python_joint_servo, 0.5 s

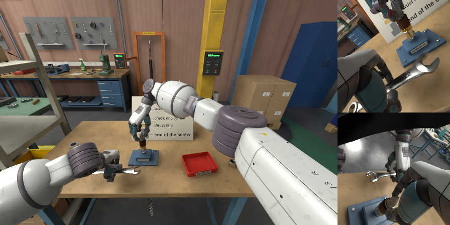R joints 111 -6 -85 43 120 -93 -93, 747 236 161, 1 -1 -100, -81 59 -1, 15, tips 22 33 153, 23 84 154, 9 54 92. L joints 44 63 -30 132 31 -85 60, 593 328 52, 1 5 -100, -98 -20 -2, 6, tips 25 -39 133, 26 -77 135, 9 -55 79. Torso joints 467. Base. Camera 214 15 595, 88 13 -47, 14 -99 0
right.servo_j([1.934, -0.107, -1.492, 0.754, 2.099, -1.630, -1.627])
right.gripper.move(0.015)
right.move_thumb(0.022, 0.033, 0.153)
right.move_index(0.023, 0.084, 0.154)
right.move_middle(0.009, 0.054, 0.092)
left.servo_j([0.771, 1.103, -0.522, 2.302, 0.539, -1.476, 1.049])
left.gripper.move(0.006)
left.move_thumb(0.025, -0.039, 0.133)
left.move_index(0.026, -0.077, 0.135)
left.move_middle(0.009, -0.055, 0.079)
torso.move(0.467)
base.move(0.000, 0.000, 0.000)

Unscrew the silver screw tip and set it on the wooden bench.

right.servo_j([2.008, 0.185, -1.636, 1.298, 1.944, -0.938, -0.590])
right.gripper.move(0.016)
right.move_index(0.023, 0.083, 0.154)
right.move_middle(0.009, 0.054, 0.093)
left.servo_j([0.776, 1.103, -0.520, 2.305, 0.542, -1.482, 1.048])
left.gripper.move(0.000)
left.move_thumb(0.026, -0.049, 0.129)
left.move_index(0.028, -0.067, 0.130)
torso.move(0.465)
